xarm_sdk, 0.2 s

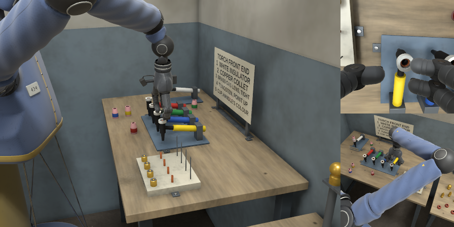R 642 -60 141, -3 11 -99, -29 95 11, 31, tips 0 -28 159, 15 26 160, -15 26 160. Base. Camera 731 -1221 611, -5 93 -37, 100 4 -2
arm.set_servo_cartesian([641.7, -59.8, 140.9, 173.4, 0.0, -162.9])
arm.set_gripper_position(175)
arm.move_thumb(0.0, -28.0, 158.6)
arm.move_index(15.2, 25.8, 160.3)
arm.move_middle(-15.2, 26.0, 160.4)
base.move(0.0, 0.0, 0.0)

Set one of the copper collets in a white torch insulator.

arm.set_servo_cartesian([641.9, -61.6, 141.2, 173.5, -0.1, -162.9])
arm.set_gripper_position(178)
arm.move_thumb(0.0, -27.9, 158.6)
arm.move_index(15.2, 25.7, 160.4)
arm.move_middle(-15.2, 26.1, 160.3)
